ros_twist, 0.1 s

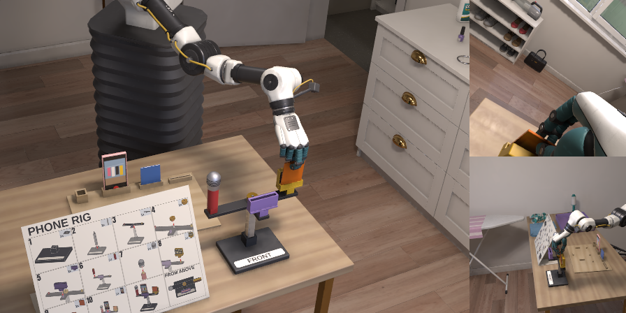R 634 -517 273, 2 0 -100, 67 -75 1, 0, tips 15 40 124, 25 52 126, 6 53 124, -10 43 56, -22 42 51. Base. Camera 931 -2030 1373, -24 78 -58, 94 33 5

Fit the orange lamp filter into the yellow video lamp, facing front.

twist: {linear: {x: 0.001, y: -0.003, z: -0.003}, angular: {x: 0.00, y: 0.00, z: 0.00}}
gripper: {position: 0.000}
thumb: {thumb_x: 0.000, thumb_y: 0.000, thumb_z: 0.000}
index: {index_x: 0.000, index_y: 0.000, index_z: 0.000}
middle: {middle_x: 0.003, middle_y: 0.004, middle_z: 0.013}
ring: {ring_x: 0.000, ring_y: 0.000, ring_z: 0.000}
little: {little_x: 0.000, little_y: 0.000, little_z: 0.000}
cmd_vel: {linear: {x: 0.000, y: 0.000}, angular: {z: 0.00}}
